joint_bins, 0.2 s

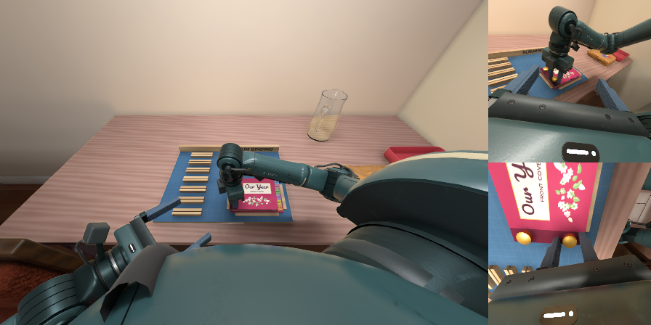R joints 36 32 -53 112 -131 105 160, 385 -138 826, 1 0 -100, -98 19 -1, 35. L joints 18 55 -56 142 -136 19 1, 295 3 983, 32 -93 -20, -95 -33 1, 110. Torso joints 403. Base. Head -27 46. Camera 101 -36 1331, 62 -31 -72, -45 -89 0

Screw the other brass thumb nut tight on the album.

134 132 121 128 134 123 92 82 128 128 128 128 128 128 128 255 128 128 128 128 128 128
